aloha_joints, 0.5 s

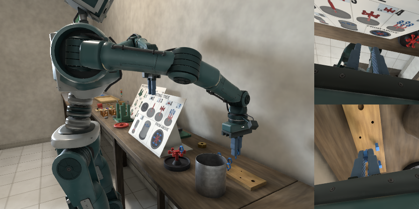R joints 83 26 -112 58 -82 65 -76, 579 -222 89, 1 1 -100, -95 -30 -1, 8. L joints 117 44 -111 133 -77 75 -78, 315 140 287, 1 0 -100, 30 -95 1, 25. Torso joints 488. Base. Camera 158 -902 425, 17 97 -19, 98 -18 -2
[2.044, 0.761, -1.941, 2.321, -1.347, 1.316, -1.365, 0.23, 1.445, 0.457, -1.952, 1.015, -1.432, 1.131, -1.331, 0.07, 0.488, 0.000, 0.000, 0.000]

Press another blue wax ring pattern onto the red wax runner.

[2.044, 0.760, -1.941, 2.322, -1.347, 1.317, -1.364, 0.23, 1.578, 0.571, -1.999, 1.580, -1.563, 1.145, -0.900, 0.00, 0.488, 0.000, 0.000, 0.000]
